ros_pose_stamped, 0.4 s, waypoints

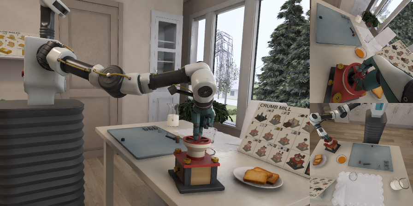R 473 -597 929, -2 4 -100, 72 70 2, 15, tips 16 31 124, 24 60 125, 6 61 125, -10 43 56, -22 41 51. Base. Camera -38 -1205 1143, 47 87 -12, 88 -47 3
pose: {position: {x: 0.4725, y: -0.5970, z: 0.9294}, orientation: {x: -0.390, y: -0.920, z: -0.016, w: 0.016}}
gripper: {position: 0.0150}
thumb: {thumb_x: 0.0165, thumb_y: 0.0309, thumb_z: 0.1240}
index: {index_x: 0.0239, index_y: 0.0605, index_z: 0.1254}
middle: {middle_x: 0.0057, middle_y: 0.0615, middle_z: 0.1252}
ring: {ring_x: -0.0099, ring_y: 0.0429, ring_z: 0.0558}
little: {little_x: -0.0218, little_y: 0.0414, little_z: 0.0507}
base: {forward: 0.0000, left: 0.0000, turn_left: 0.000}

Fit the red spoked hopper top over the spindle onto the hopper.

pose: {position: {x: 0.4723, y: -0.5970, z: 0.9311}, orientation: {x: -0.390, y: -0.920, z: -0.015, w: 0.016}}
gripper: {position: 0.0217}
thumb: {thumb_x: 0.0165, thumb_y: 0.0262, thumb_z: 0.1241}
index: {index_x: 0.0242, index_y: 0.0649, index_z: 0.1253}
middle: {middle_x: 0.0057, middle_y: 0.0659, middle_z: 0.1253}
ring: {ring_x: -0.0100, ring_y: 0.0432, ring_z: 0.0557}
little: {little_x: -0.0214, little_y: 0.0415, little_z: 0.0507}
